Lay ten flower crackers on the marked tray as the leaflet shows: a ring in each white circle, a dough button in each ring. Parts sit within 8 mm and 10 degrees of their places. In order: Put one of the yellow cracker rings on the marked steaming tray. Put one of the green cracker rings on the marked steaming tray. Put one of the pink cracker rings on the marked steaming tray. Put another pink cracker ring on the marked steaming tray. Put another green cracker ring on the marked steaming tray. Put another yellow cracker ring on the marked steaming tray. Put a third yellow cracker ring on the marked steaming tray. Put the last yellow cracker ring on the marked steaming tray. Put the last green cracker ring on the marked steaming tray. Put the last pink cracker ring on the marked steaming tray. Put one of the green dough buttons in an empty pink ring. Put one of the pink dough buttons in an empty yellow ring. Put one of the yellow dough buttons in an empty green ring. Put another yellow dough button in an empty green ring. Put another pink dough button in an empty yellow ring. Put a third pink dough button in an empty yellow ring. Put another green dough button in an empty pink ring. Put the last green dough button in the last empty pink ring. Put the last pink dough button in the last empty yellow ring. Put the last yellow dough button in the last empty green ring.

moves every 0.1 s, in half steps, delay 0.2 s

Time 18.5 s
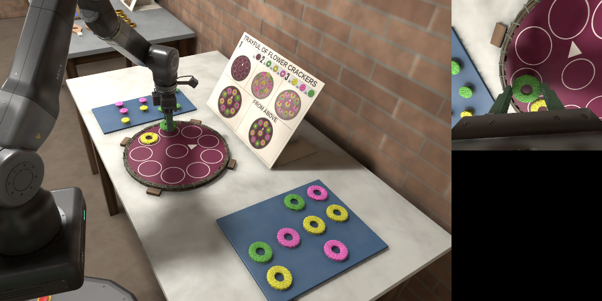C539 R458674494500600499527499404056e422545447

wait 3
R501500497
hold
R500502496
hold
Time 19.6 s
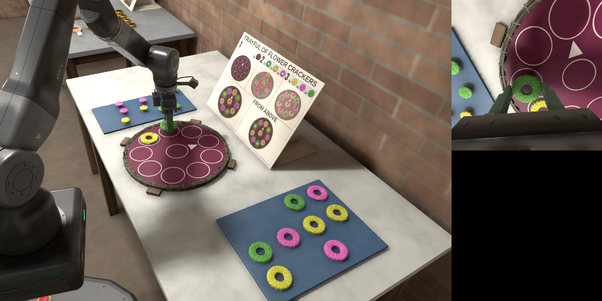C539 R459674494500600500527500404056e423545448

R501520497502500499511
hold
R499504498
hold
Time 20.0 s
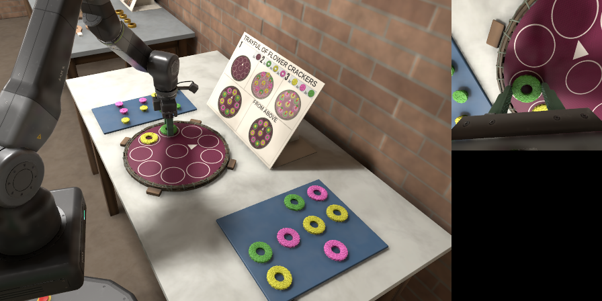C539 R459679494500600500527500404056e424547450

hold
hold
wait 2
R503484497
R507462491500500500511
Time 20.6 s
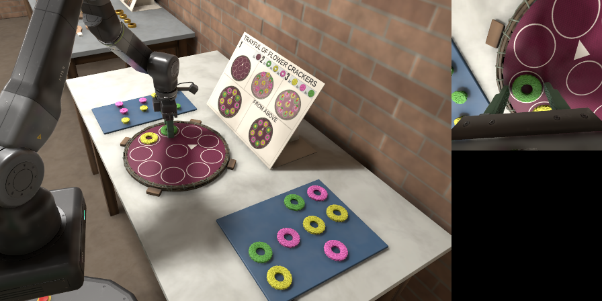C539 R459679494500600500527500404067e423547450

R522442473
R539434451
R555446430
R564464420
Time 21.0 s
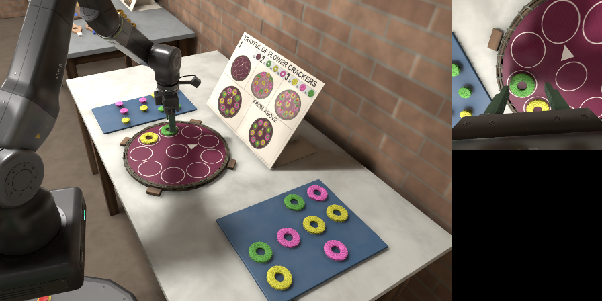C539 R463668489500600500527500404067e424540441

R569480416
R572486415
R572494413
R572496413
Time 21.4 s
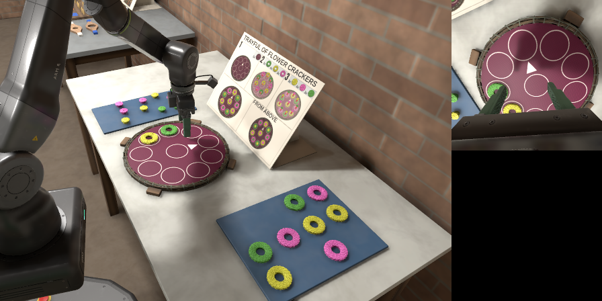C539 R478662471500600501527501404078e431535430

R572498413
R571498411
R571500411
R572500413
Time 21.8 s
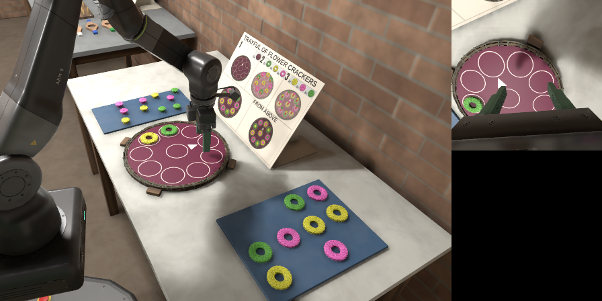C539 R493661453500600501527501404078e439534421

R570502414
R570504414
R572504413
R572506413
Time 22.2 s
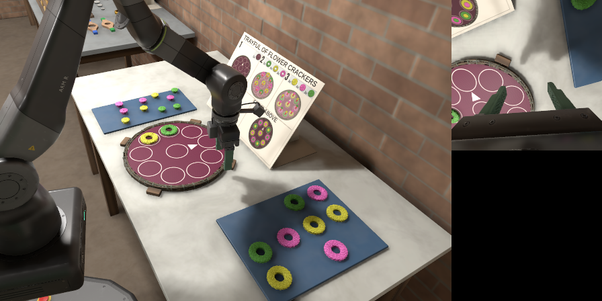C539 R508661434500600501527501404078e448535413

R570506414
R570508414
R570510414
R571514415
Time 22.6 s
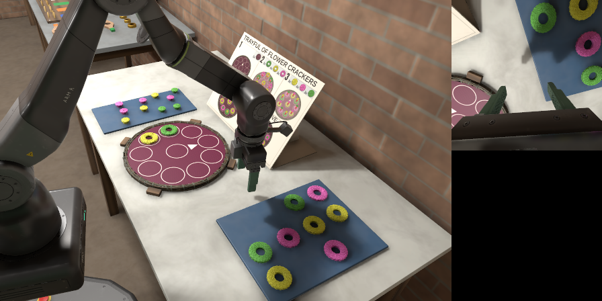C539 R524662415500600501527501404078e458539405

R571518415
R569524416
R561532423
R550538436
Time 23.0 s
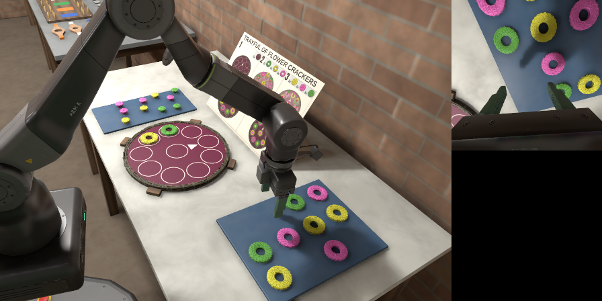C539 R539666397500600501527501404078e469546396

R536534459
R517526478
R505516492
hold
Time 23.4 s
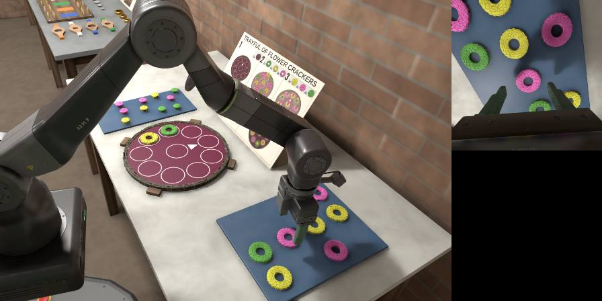C539 R547673388500600500527501404078e477554391

hold
hold
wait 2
R497500503
hold
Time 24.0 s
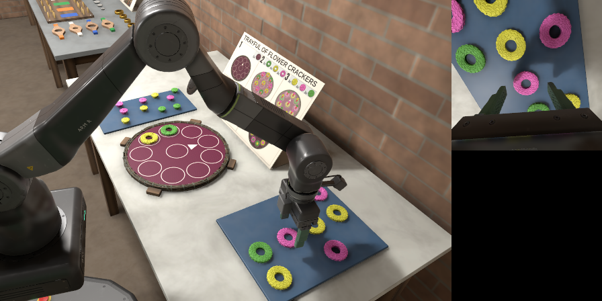C539 R547673387500600500527500404078e477554391

hold
hold
R497518499
R497534499
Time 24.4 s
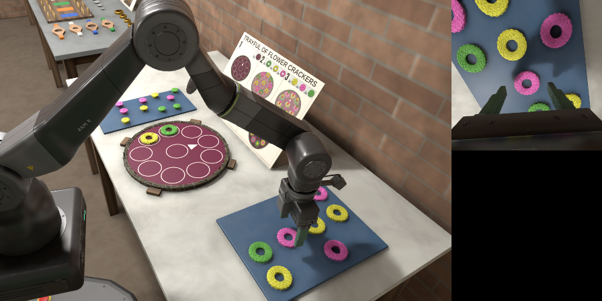C539 R547673388500600500527500404078e477554392

R497536499
R498526501500500500477
R498514501
R498508501
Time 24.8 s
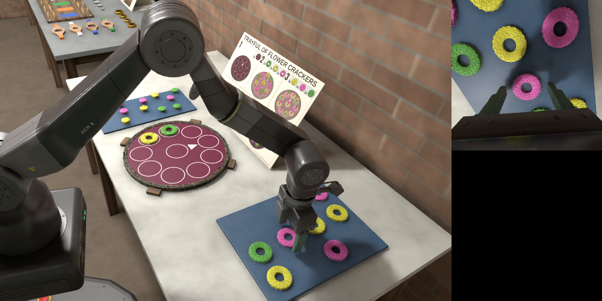C539 R547679388500600500527500404078e480557392

hold
hold
hold
hold
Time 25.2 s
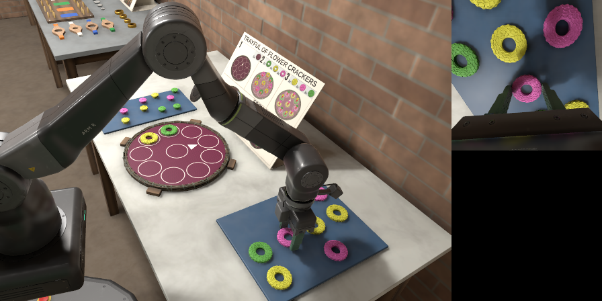C539 R547680388500600500527500404057e480558392

hold
R496480501
R491458505
R471436520
R449428534
R427438549
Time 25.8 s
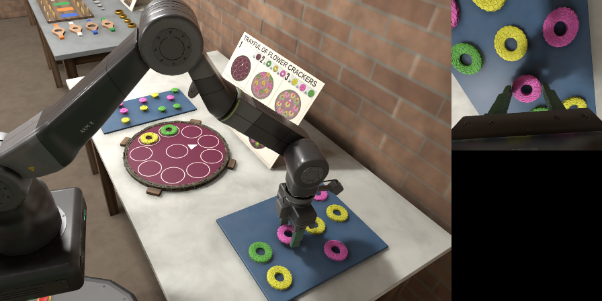C539 R546674389500600500527500404057e476552393

R413460559
R407478565
R405486566
R405492566
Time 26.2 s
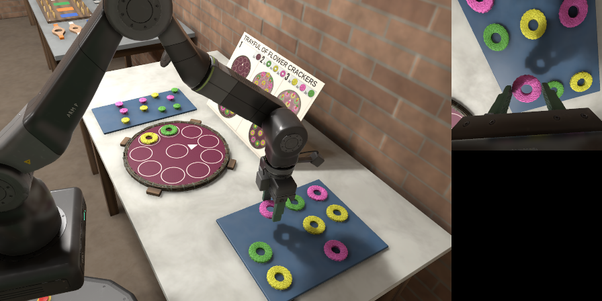C539 R530663400500600500527500404057e461539398

R403496567
R403500567
R403500567
R405500566
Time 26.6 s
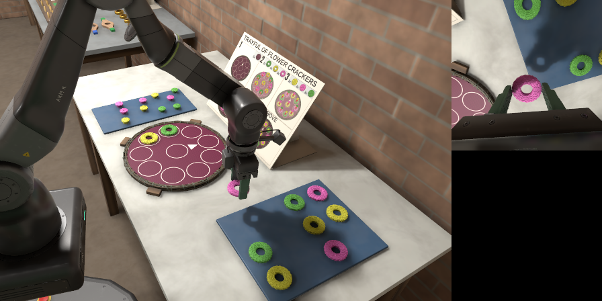C539 R510661414500600500527500404057e448532404

R405502566
R405504566
R405504566
R405506566
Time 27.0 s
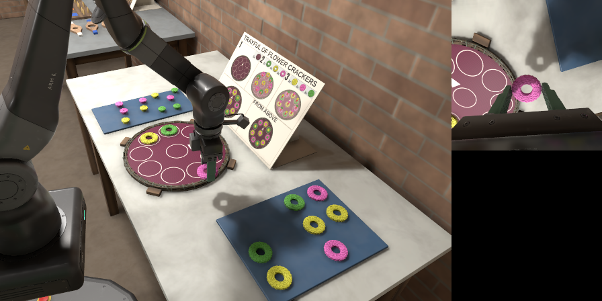C539 R489661428500600500527500404057e436528411

R404508569
R406510568
R405514566
R405518566
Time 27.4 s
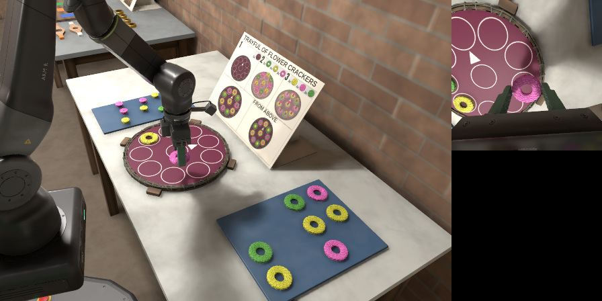C539 R469662443501600500527500404057e425526417

R409524565
R418536559
R429544550
R453540535
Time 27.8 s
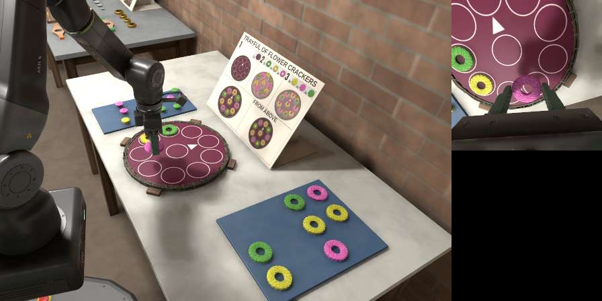C539 R450666457501600500527500404057e416528427

R477532517
R491518505
hold
R500502500
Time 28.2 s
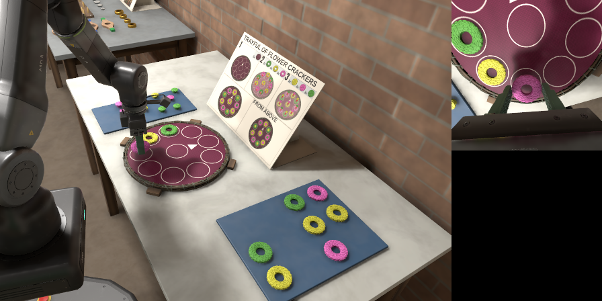C539 R441674463500600500527500404057e414532434

hold
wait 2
R501502497
hold
hold
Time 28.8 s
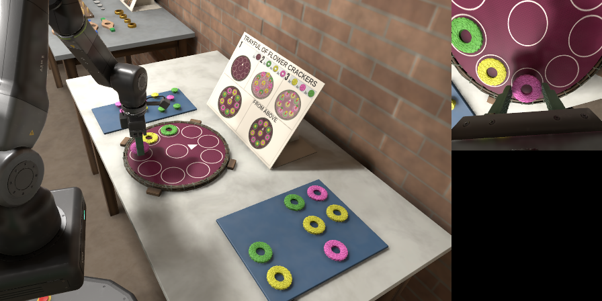C539 R441674463500600500527500404057e414532434

hold
R502514499
R502526499
R501528497
R499520498500500500510
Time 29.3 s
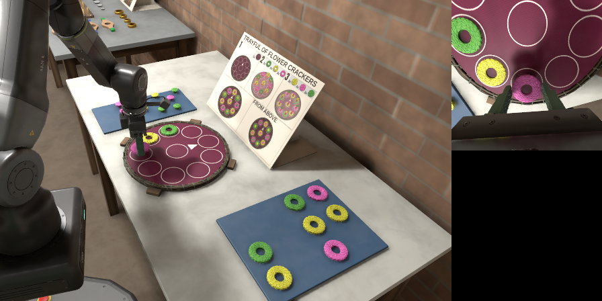C539 R441676463500600500527500404057e415534436

R499512498
hold
hold
hold
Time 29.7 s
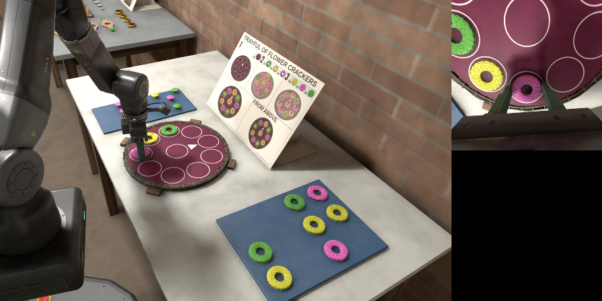C539 R441679463500600500527500404067e415535438

hold
R502484499
R509464496500500500511
R532442490500502500500
R558434484500504500500
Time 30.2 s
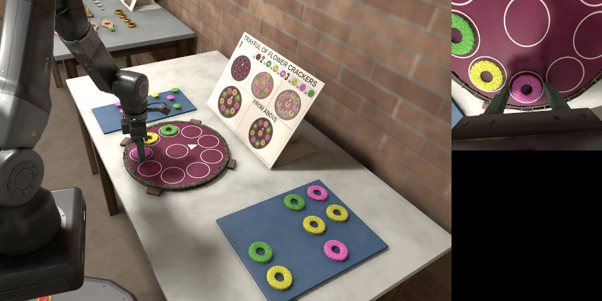C539 R441677463500600500527500404067e415533435

R583444477500504500500
R597464474500504500500
R604480471500504500500
R606488470499504498500
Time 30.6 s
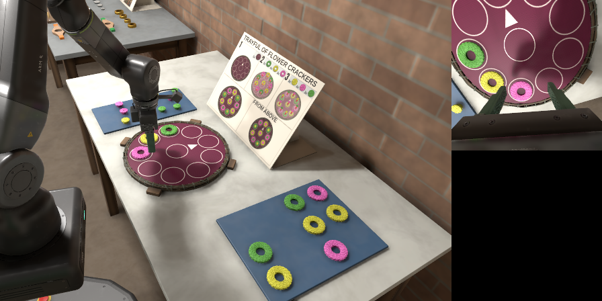C539 R455664459500600500525500403078e420528424

R608494470499504498500
R606498470499504498500
R606500470
R606500470500504500500
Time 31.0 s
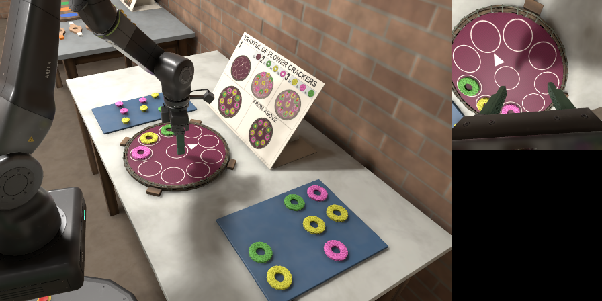C539 R478661453500600500522501402078e432530421

R609500471500504500500
R609500471499504498500
R606502470499504498500
R606504470499504498500
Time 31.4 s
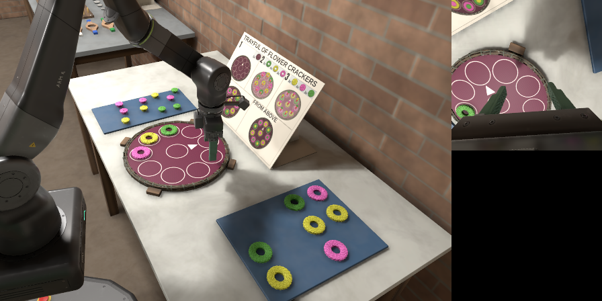C539 R501661447499600500519501402078e445536419

R606504470499504498500
R606504470
R606506470500504500500
R604510471500504500500
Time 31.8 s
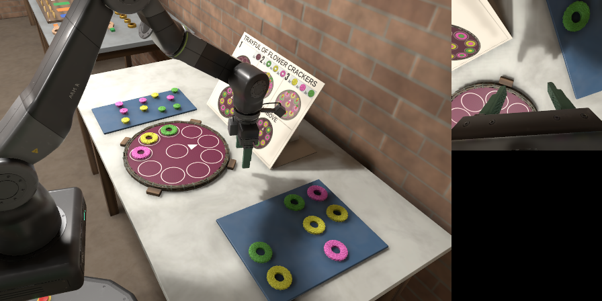C539 R524661440500600500516500401078e459545417

R604512471499504498500
R604512471499504498500
R604518471
R603524472502504499500
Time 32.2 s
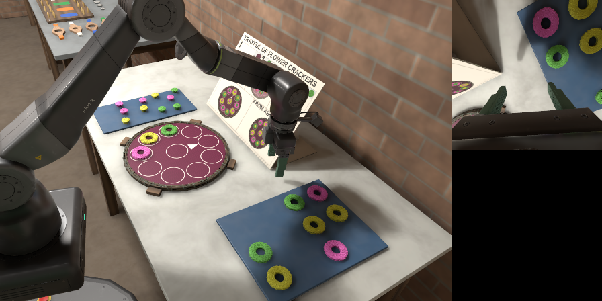C539 R547663434500600500514500401078e473557415

R593532473
R577536477499504498500
R550536485
R525528493
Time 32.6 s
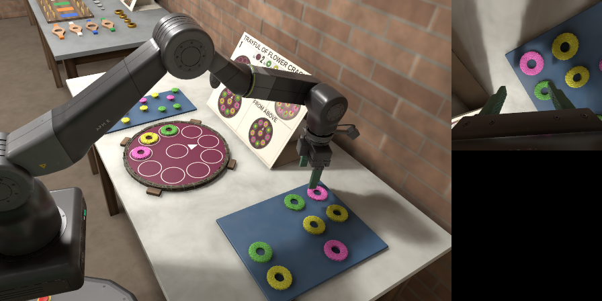C539 R568669428499600500511500401078e486576413

R508514499
hold
hold
hold
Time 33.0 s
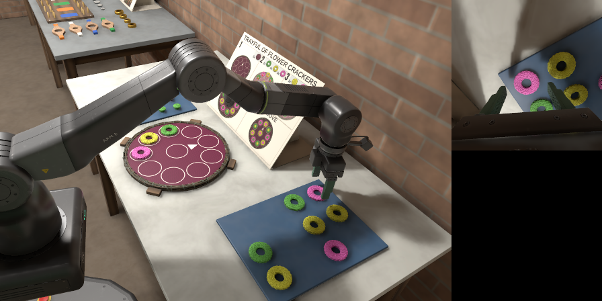C539 R573673427500600500510500401078e488581412

hold
hold
R497500499
R496500500
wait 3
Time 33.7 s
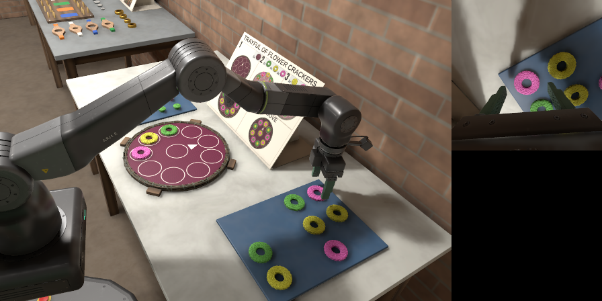C539 R573673427500600500510500401078e488581412

R499516498
R499532498
R499536498
R500524500500500500477
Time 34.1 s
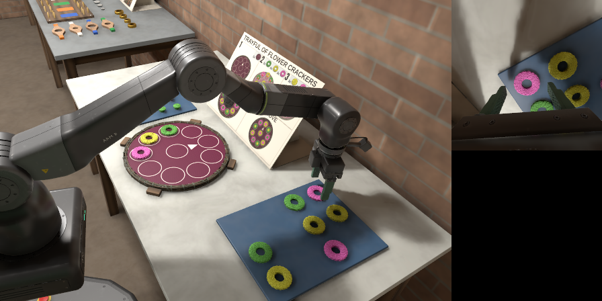C539 R573677427500600500510500401078e489583413

R500514500
hold
R497502499
hold
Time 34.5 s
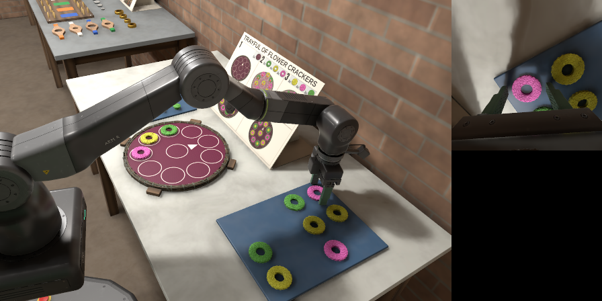C539 R573680427500600500510500401056e489585413

hold
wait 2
R496482501
R489460504
R465438515502498499500
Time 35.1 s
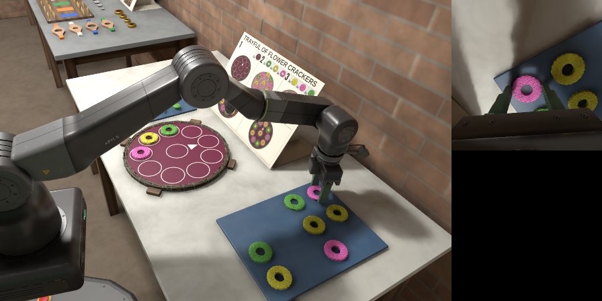C539 R573679427500600500510500401056e489584413

R442430527502496499500
R420438537500496500500
R406460544498496501500
R400476551500496500500
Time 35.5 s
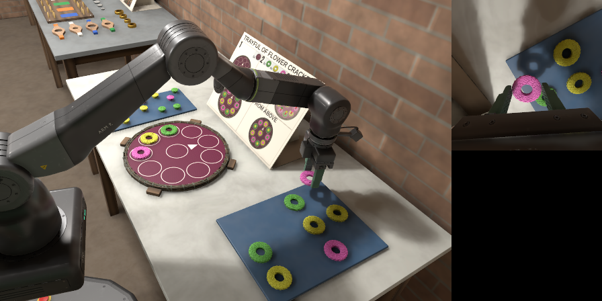C539 R562666432500600500512500401056e480567414

R398484554500496500500
R400490557501496502500
R401496561501496502500
R405498564500496500500
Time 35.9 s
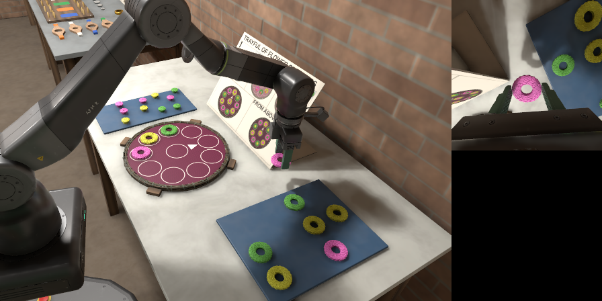C539 R541662444500600500515500401056e467553419

R408498567500496500500
R411500570500496500500
R413502574501496502500
R411506577501496502500
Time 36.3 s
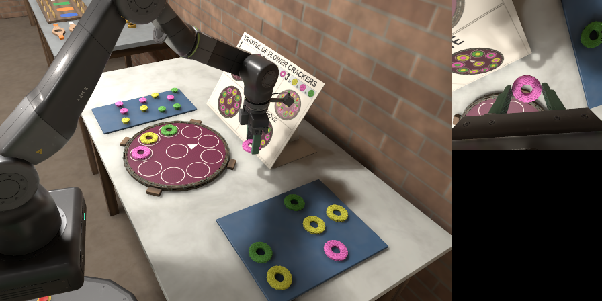C539 R521661459501600500518500402056e455547426

R413508574500496500500
R413510574500496500500
R412512572501496502500
R413518569501496502500
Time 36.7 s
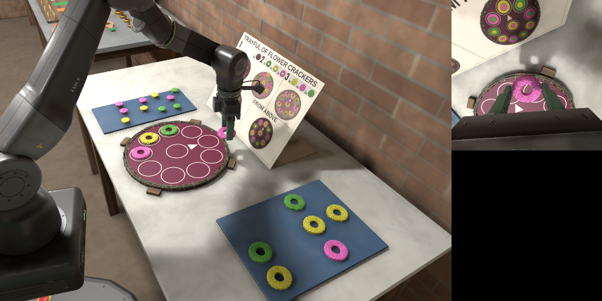C539 R503663475501600500521500402056e445545434

R414524567500496500500
R420534560500496500500
R432538552503496501500
R455536532503496501500
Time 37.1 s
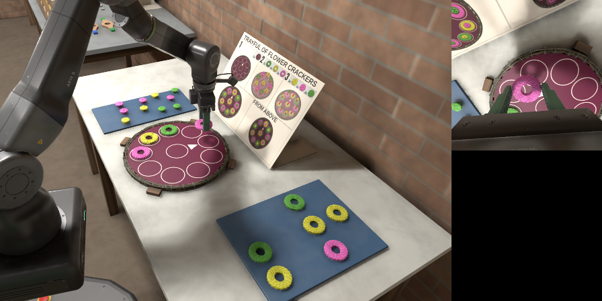C539 R485668489500600499524499403056e436546443

R474528516
R489516506
hold
hold
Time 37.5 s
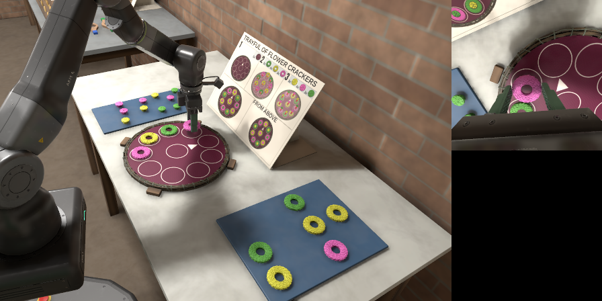C539 R478674494500600500526500403056e433549447

hold
hold
hold
R501502497
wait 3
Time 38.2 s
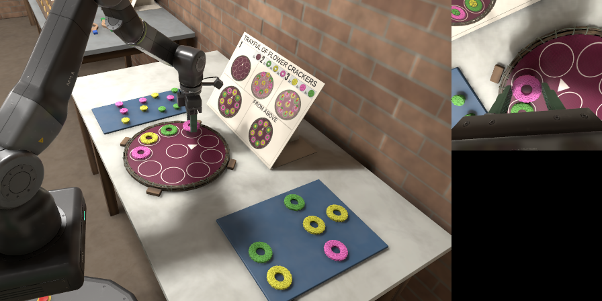C539 R478674494500600500526500403056e433549447

R499514498
R499524498
R499526498
R499520498500500500511
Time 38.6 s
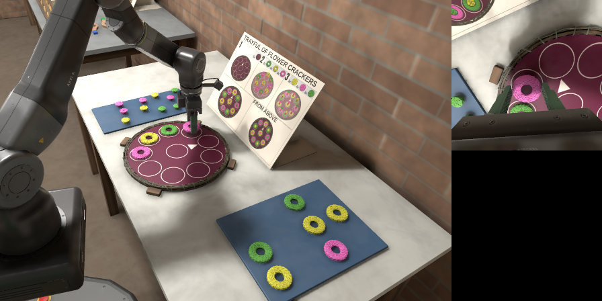C539 R478676494500600500526500403056e434551448

R499512498
hold
hold
hold
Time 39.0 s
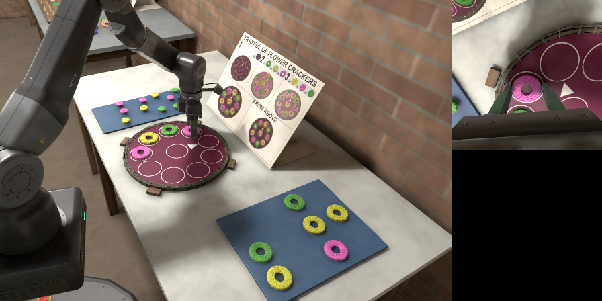C539 R478679494500600500526500403067e435552449

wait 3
R500482496
R504462488500500500511
R512440465500504500500
R525434441500508500500
